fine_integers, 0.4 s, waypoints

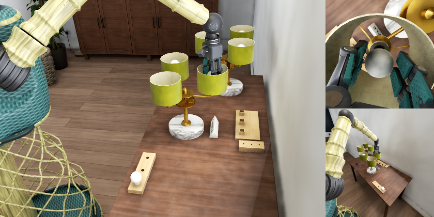R 868 -345 317, 0 -1 -100, 3 100 -1, 51. Base. Camera 143 -1369 937, 35 77 -53, 89 -46 -7
86830,-34548,31678,420,31406,-160,5122,0,0,0

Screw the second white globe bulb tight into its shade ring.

86813,-34556,31703,-9299,30037,-130,5124,-10,2,-3
